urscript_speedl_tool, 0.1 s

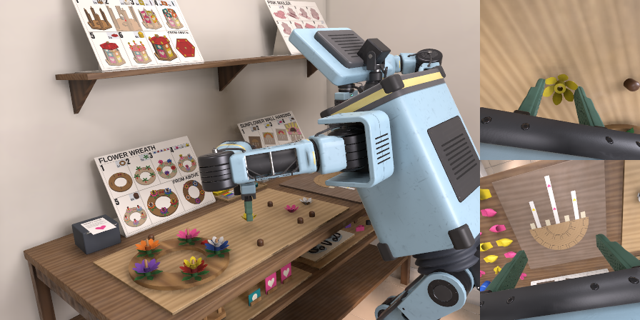R 429 315 1733, 0 100 0, -69 0 -72, 110. L -5 541 1314, 0 100 0, 8 0 -100, 47. Base. Camera 600, -2 26 97, 100 6 0

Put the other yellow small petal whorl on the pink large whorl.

speedl(in_tool([0.000, 0.000, 0.000, 0.00, 0.00, 0.00]), a=5) # right
rq_move(0) # right
speedl(in_tool([-0.192, 0.102, -0.054, 0.00, 0.00, 0.00]), a=5) # left
rq_move(174) # left
set_base([0.000, 0.000, 0.00])
